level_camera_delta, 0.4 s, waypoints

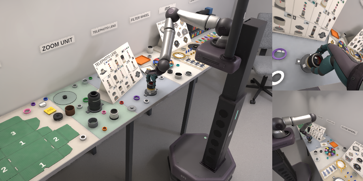R 140 984 1502, 1 100 0, -43 0 90, 53, tips 15 12 124, 24 81 125, 6 80 126, -10 43 56, -22 42 51. Base. Camera 1056, 2 57 82, 100 -3 0

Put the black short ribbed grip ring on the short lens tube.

R501500500500501500504t500496500i500503500m500503500r500499500l501500500 B500500500
